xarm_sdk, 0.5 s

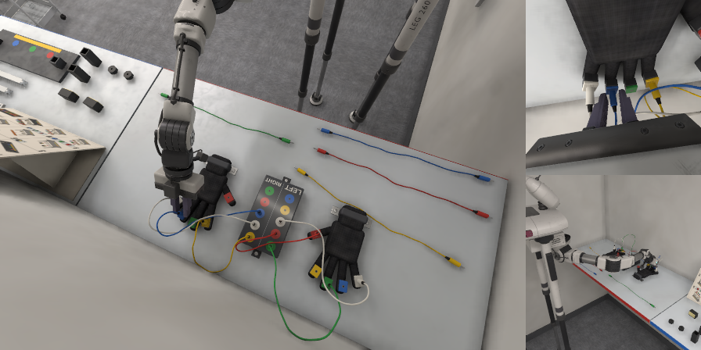R 926 -161 907, 64 14 -76, -23 97 -1, 20. Base. Camera 873 119 1534, -21 -21 -95, -50 86 -7
arm.set_servo_cartesian([926.0, -161.5, 906.6, -179.2, 40.8, -166.4])
arm.set_gripper_position(158)
base.move(0.0, 0.0, 0.0)

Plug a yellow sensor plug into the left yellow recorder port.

arm.set_servo_cartesian([875.8, -155.4, 966.8, -179.4, 30.8, -158.2])
arm.set_gripper_position(159)
